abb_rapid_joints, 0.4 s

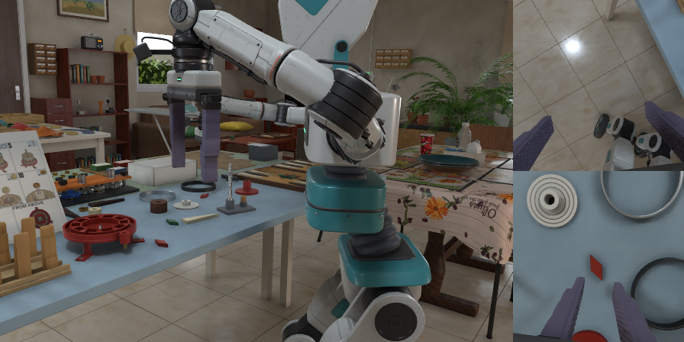R joints 82 65 -74 91 87 -99 -6, 474 -402 81, -1 0 -100, 53 -85 0, 39. L joints 144 74 -113 101 -69 116 -117, 360 420 270, 0 0 -100, 56 -83 0, 128. Torso joints 288. Base. Camera 201 1207 427, 6 -98 -20, -100 -6 3
T_ROB_R: MoveAbsJ [81.8,64.7,-74.2,91.2,86.7,-98.8,-5.9], vmax, fine, tool0;
T_ROB_R: g_MoveTo 39.5;
T_ROB_L: MoveAbsJ [144.4,73.8,-113.4,101.2,-69.3,115.6,-116.5], vmax, fine, tool0;
T_ROB_L: g_MoveTo 128.0;
Set_torso [288.3];
Set_base [0.0,0.0,0.0];

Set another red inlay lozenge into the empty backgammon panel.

T_ROB_R: MoveAbsJ [76.9,61.6,-74.3,90.1,83.8,-94.1,-13.8], vmax, fine, tool0;
T_ROB_L: MoveAbsJ [145.4,73.7,-114.9,101.3,-69.2,115.1,-116.7], vmax, fine, tool0;
Set_torso [290.7];
